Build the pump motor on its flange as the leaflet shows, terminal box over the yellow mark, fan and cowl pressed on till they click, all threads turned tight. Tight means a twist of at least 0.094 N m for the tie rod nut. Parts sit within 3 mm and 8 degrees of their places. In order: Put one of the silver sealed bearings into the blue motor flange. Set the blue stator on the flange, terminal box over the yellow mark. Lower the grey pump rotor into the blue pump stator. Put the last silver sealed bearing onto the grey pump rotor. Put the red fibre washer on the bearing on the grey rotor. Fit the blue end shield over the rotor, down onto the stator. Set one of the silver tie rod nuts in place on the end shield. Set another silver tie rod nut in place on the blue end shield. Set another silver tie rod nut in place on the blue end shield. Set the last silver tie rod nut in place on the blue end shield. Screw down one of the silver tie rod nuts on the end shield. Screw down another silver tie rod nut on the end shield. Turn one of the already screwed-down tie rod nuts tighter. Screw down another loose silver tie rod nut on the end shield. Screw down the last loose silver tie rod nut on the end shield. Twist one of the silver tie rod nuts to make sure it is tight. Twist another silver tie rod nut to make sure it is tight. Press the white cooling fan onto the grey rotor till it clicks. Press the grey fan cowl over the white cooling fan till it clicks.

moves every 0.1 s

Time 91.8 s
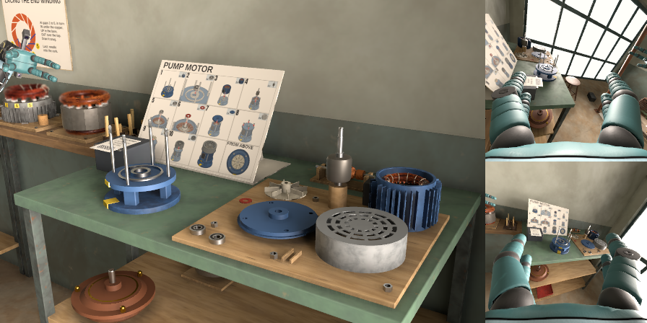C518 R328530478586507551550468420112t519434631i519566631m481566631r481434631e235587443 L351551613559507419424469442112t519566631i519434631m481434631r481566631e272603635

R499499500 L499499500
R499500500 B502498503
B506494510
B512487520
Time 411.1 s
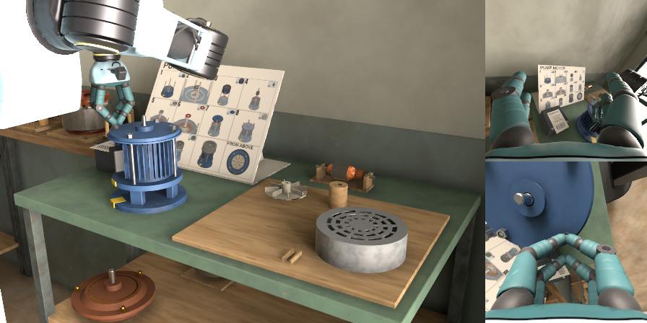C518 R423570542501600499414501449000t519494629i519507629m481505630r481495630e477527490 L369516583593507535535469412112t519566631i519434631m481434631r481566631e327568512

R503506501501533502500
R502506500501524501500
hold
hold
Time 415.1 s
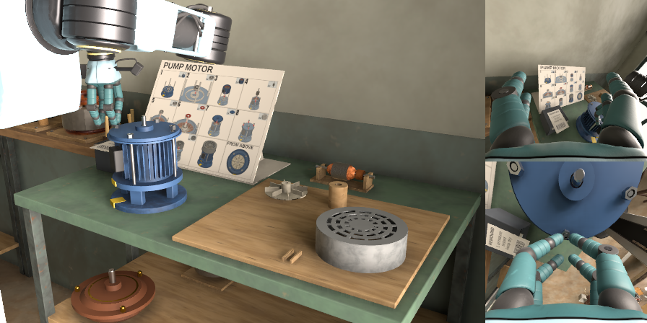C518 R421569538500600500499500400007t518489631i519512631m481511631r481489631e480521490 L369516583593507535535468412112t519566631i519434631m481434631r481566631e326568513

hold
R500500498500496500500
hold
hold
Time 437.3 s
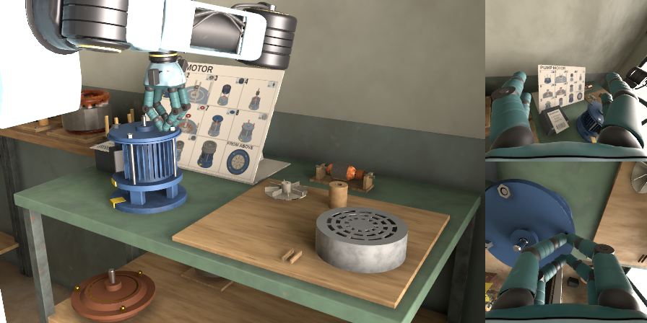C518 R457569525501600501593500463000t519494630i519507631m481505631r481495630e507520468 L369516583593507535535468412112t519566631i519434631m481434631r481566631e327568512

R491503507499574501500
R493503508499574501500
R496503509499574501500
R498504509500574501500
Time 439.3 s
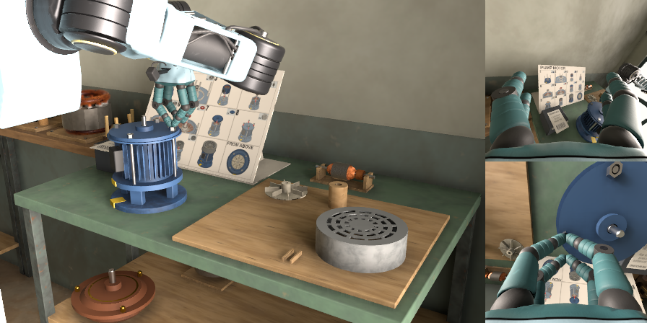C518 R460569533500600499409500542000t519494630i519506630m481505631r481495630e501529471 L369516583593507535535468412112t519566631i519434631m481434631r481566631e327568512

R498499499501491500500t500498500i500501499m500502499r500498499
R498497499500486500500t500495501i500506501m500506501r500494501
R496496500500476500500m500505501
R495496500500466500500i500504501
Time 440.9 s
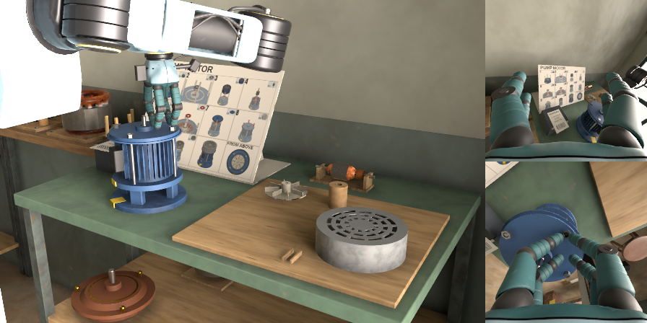C518 R454568526500600500558500418007t519489631i519511631m481512631r481489631e505521470 L369516583593507535535468412112t519566631i519434631m481434631r481566631e327568512

R509500491500429500500
R510499493500429500500
R511499495500429500500
R511500497500429500500
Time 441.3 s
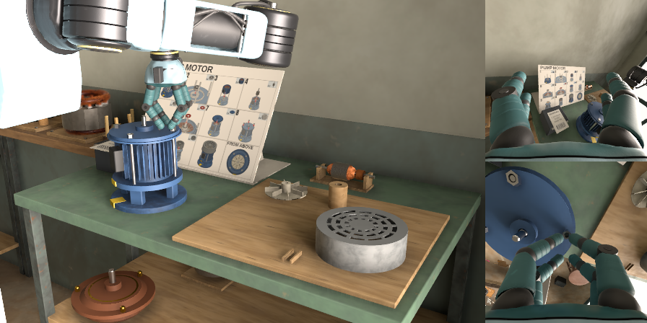C518 R458568524500600500600500490007t519489631i519511631m481512631r481489631e508519467 L369516583593507535535468412112t519566631i519434631m481434631r481566631e327568512

R511500499500429500500
R511499502500429500500
R510499504500429500500
R509500506500429500500
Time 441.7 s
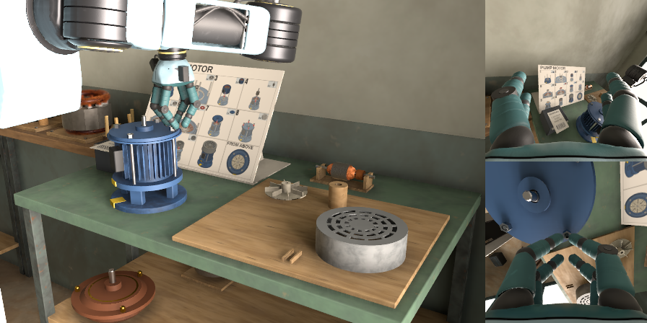C518 R461568525500600500580500560007t519489631i519511631m481512631r481489631e509517465 L369516583593507535535468412112t519566631i519434631m481434631r481566631e327568512

R507501508500428500500
R505501509500430500500
R503502508500439500500
R501503506500451500500
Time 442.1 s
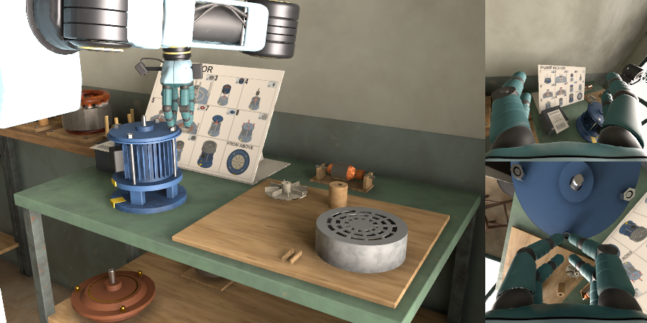C518 R463568529500600500502500600007t519489631i519511631m481512631r481488631e508515466 L369516583593507535535468412112t519566631i519434631m481434631r481566631e327568512

R500502503500470500500
R500501501500485500500
hold
hold
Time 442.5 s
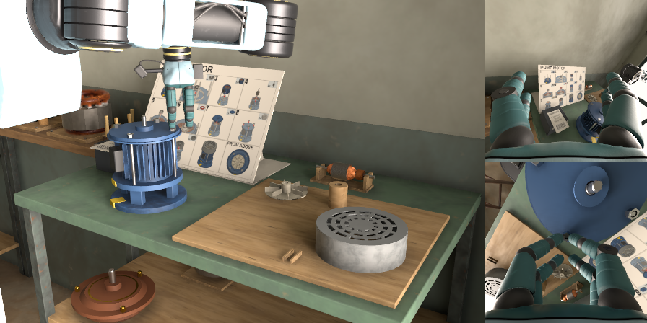C518 R463569530500600500482500598007t519489631i519511631m481512631r481488631e508515467 L369516583593507535535468412112t519566631i519434631m481434631r481566631e327568512

hold
R500500498501503500500t500505500i500495500m500495500r500505500
R500501497501508500500
R500501496500517500500t500505500i500495500m500495500r500505500
R500502494500528500500t500502499i500497499m500498499r500502499
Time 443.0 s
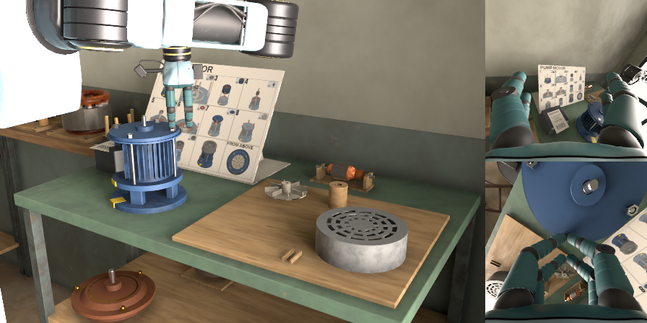C518 R463569529500600500490500600000t519493631i519509632m481507631r481493631e508515467 L369516583593507535535468412112t519566631i519434631m481434631r481566631e327568512

R499503491500545500500t500507497i500489495m500490496r500510496
R498504489500559500500t500512494i500481490m500482490r500518490
R496504488500569500500t500514493i500477488m500478488r500522488
R494504489499573500500i500477487r500521488
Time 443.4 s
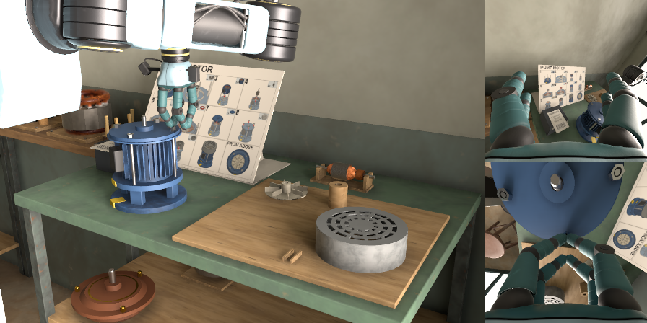C518 R462569527499600501550500586000t519494630i519507631m481505630r481495630e509517465 L369516583593507535535468412112t519566631i519434631m481434631r481566631e327568512

R491504491499574500500
R490504492499574500500t499514493
R489504495499573500500
R488504497499573500500
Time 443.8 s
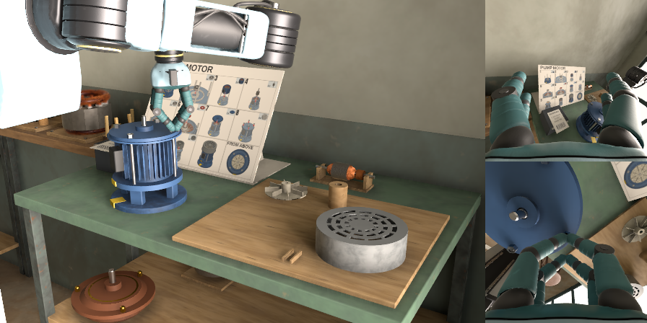C518 R459569525500600501599500516000t519494630i519507631m481505630r481495630e508519466 L369516583593507535535468412112t519566631i519434631m481434631r481566631e327568512

R488504500499574500500
R489504502499574500500
R490504504499574501500
R492504506500573501500
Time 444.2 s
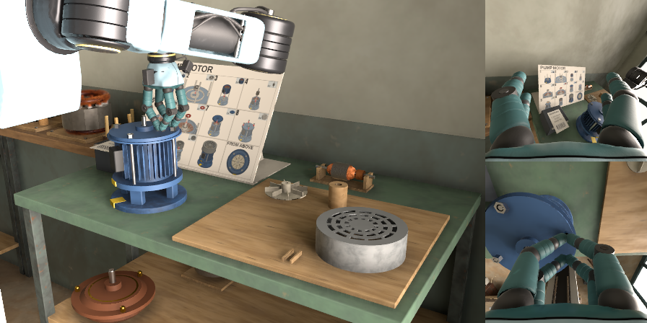C518 R455569526501600501575500434000t519495630i519507631m481505630r481495630e506522468 L369516583593507535535468412112t519566631i519434631m481434631r481566631e327568512

R494504508500573501500
R496504509499573501500
R499504509499574501500
R501504509500574501500
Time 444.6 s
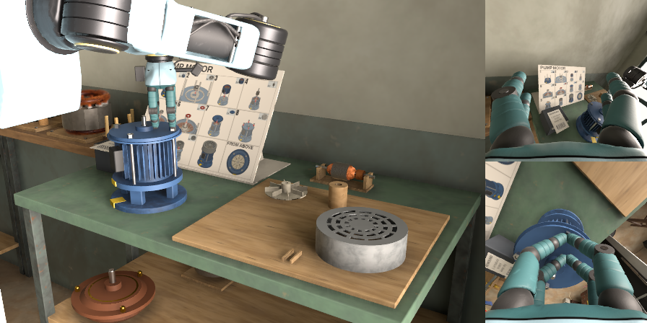C518 R454569529500600500498500400000t519495630i519507631m481505630r481495630e503524471 L369516583593507535535468412112t519566631i519434631m481434631r481566631e327568512

R503504508500574500500
R505504507500574501500
R508504506500574501500
R509504504500574501500i500478488
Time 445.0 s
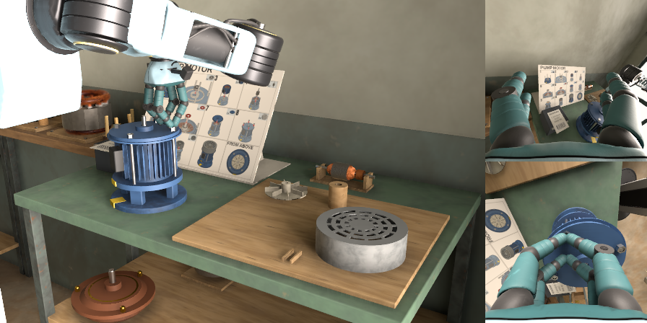C518 R455569532501600500429500430000t519494630i519507631m481505630r481495630e501527472 L369516583593507535535468412112t519566631i519434631m481434631r481566631e327568512

R510504502500574500500e502503496
R510504500501572500500e505498495
R509504498501563500500e506498494
R508504497501550500500
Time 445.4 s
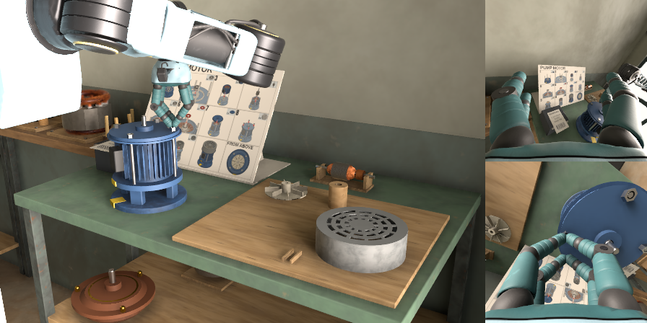C518 R459569533500600500401500517000t519494630i519506631m481505630r481495630e502526471 L369516583593507535535469412112t519566631i519434631m481434631r481566631e327568512

R505504497500531501500
R502504498500516500500
hold
hold
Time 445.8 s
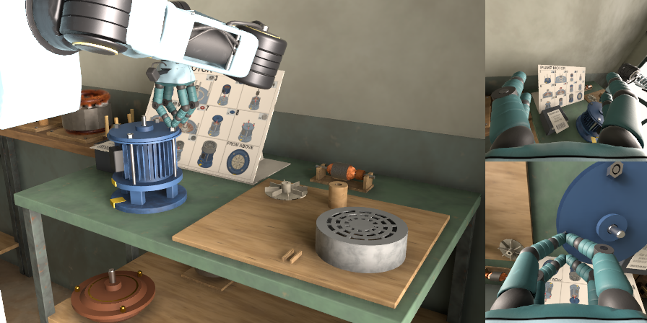C518 R460569533500600499410500543000t519494630i519506631m481505630r481495630e502527471 L369516583593507535535468412112t519566631i519434631m481434631r481566631e326568513

hold
R500502499501498500500m500480488
R499501499501495500500t500510495i500484492m500486492r500515492
R498499499501491500500t500501499i500496498m500497498r500503498
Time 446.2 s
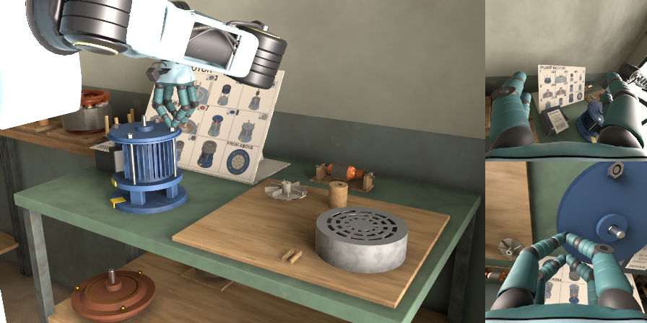C518 R460569533500600500409500542000t519494630i519506631m481505630r481495630e502527471 L369516583593507535535468412112t519566631i519434631m481434631r481566631e326568513

R497497500500486500500t499495500i500504500m500505500r500495500
R496496500500476500500t499494501i500505501m500506501r500494501
R495496500500466500500t500496501
R493497499500452500500i500503500
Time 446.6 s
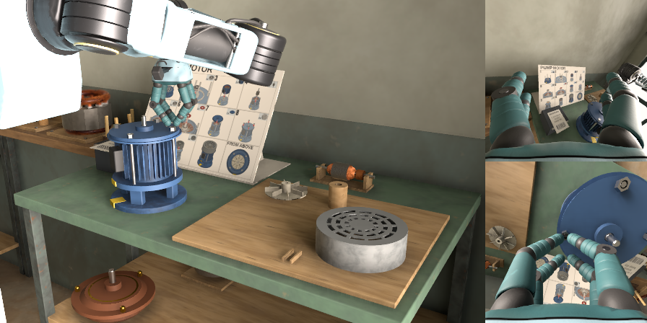C518 R459568533500600499403500523004t518489631i519510631m481510631r481490631e502526472 L369516583593507535535468412112t519566631i519434631m481434631r481566631e326568513

R491499498500440500500m500501500r500499500
R490500496500433500500
R490500493500430501500
R491499491500429501500
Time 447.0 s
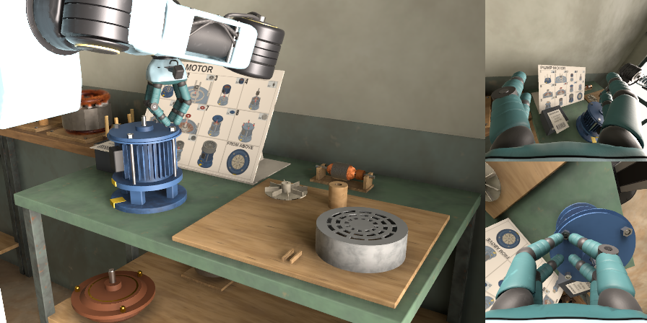C518 R456568533500600500411500454007t519489631i519512631m481511631r481489631e502523473 L369516583593507535535468412112t519566631i519434631m481434631r481566631e326568513

R493499490500429501500
R495500488500429500500
R497500488500429500500
R500500488500429500500
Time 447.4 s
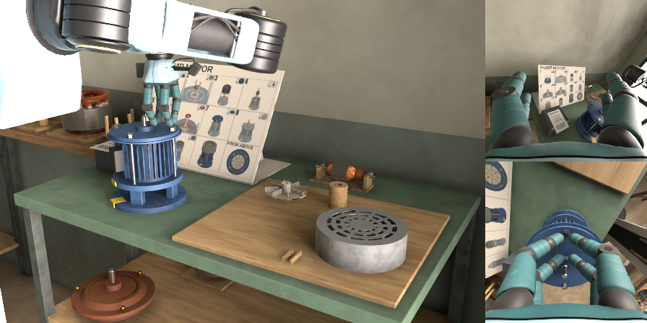C518 R454568529500600500487500401007t519489631i519512631m481511631r481489631e503521472 L369516583593507535535468412112t519566631i519434631m481434631r481566631e326568513

R502499488500429500500
R505499488500429500500
R507499489500429500500
R508500490500429500500
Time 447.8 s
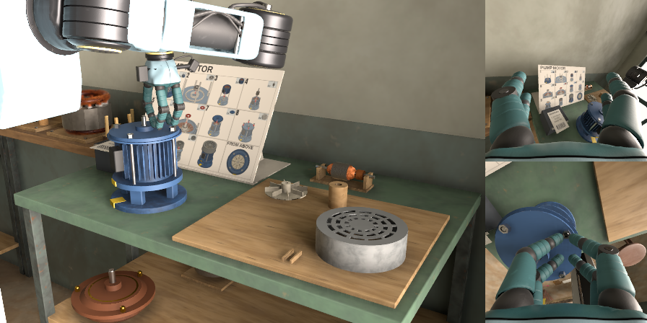C518 R455568526500600500566500425007t519489631i519512631m481511631r481489631e506519469 L369516583593507535535468412112t519566631i519434631m481434631r481566631e326568513

R510500492500429500500
R511500495500429500500
R512500497499429500500
R511500500499429500500
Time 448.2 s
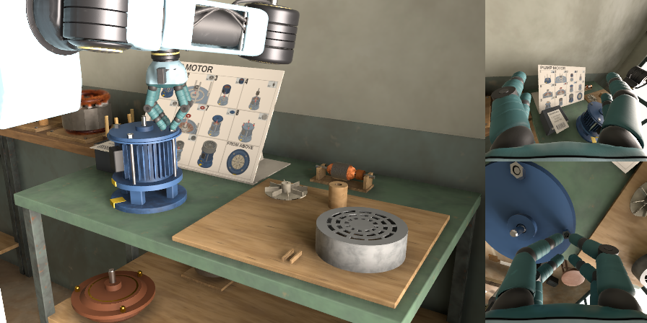C518 R458568524500600500600500501007t519489631i519512631m481511631r481489631e508517466 L369516583593507535535468412112t519566631i519434631m481434631r481566631e326568513

R511499502500429500500
R510499505500429500500
R509499506500429500500
R507500507500428500500
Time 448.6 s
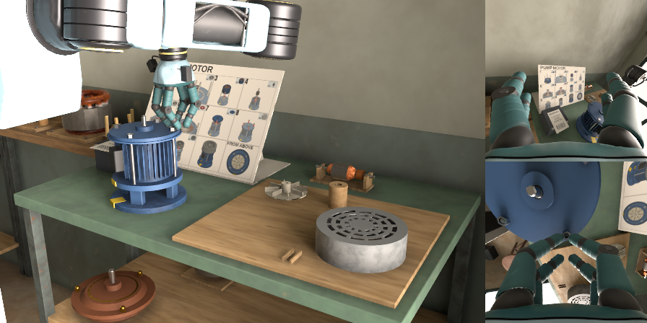C518 R462568526500600500565500576007t519489631i519512631m481511631r481489631e509515465 L369516583593507535535468412112t519566631i519434631m481434631r481566631e326568513

R505501508500430500500
R502503508500439500500
R501503507500451500500
R500502504500470500500
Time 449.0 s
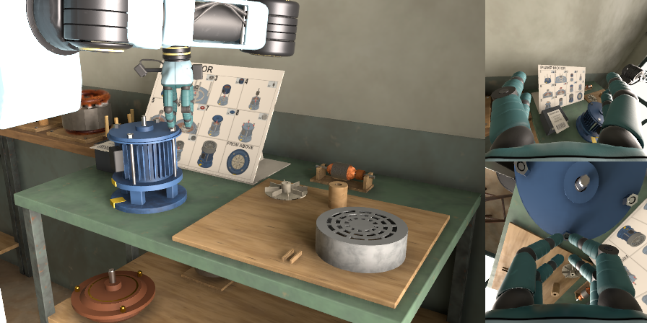C518 R463569529500600500495500600007t519489631i519512631m481511631r481489631e508515467 L369516583593507535535468412112t519566631i519434631m481434631r481566631e326568513

R500501501500485500500
hold
hold
hold
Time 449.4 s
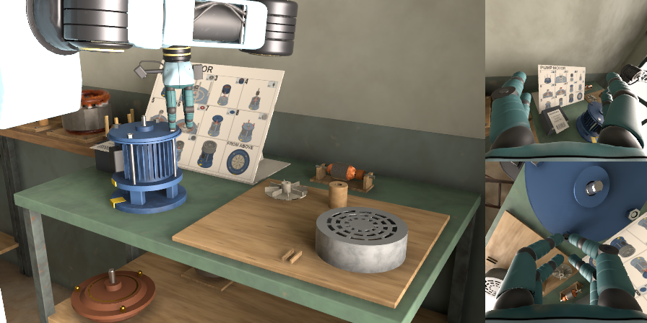C518 R463569530500600500482500598007t519489631i519512631m481511631r481489631e508515467 L369516583593507535535468412112t519566631i519434631m481434631r481566631e326568513

R500500498500503500500t500505500i500496500m500495500r500505500
R501501497500508500500
R501501496500517500500t500506500i500496500m500495500r500505500
R500502494500528500500t500500499i500495500m500496500r500504500
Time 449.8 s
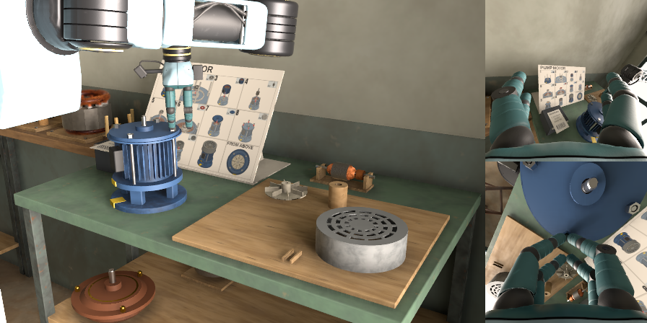C518 R463569529500600500490500600001t519492632i519510631m481507631r481493631e508515467 L369516583593507535535468412112t519566631i519434631m481434631r481566631e326568513

R499503492500545500500i500495500
R498504489500560500500t500504499i500496499m500496498r500505498
R496504488500569500500t500510496i500489494m500487493r500513493
R494504488500572500500t500515493i500482489m500480488r500520488
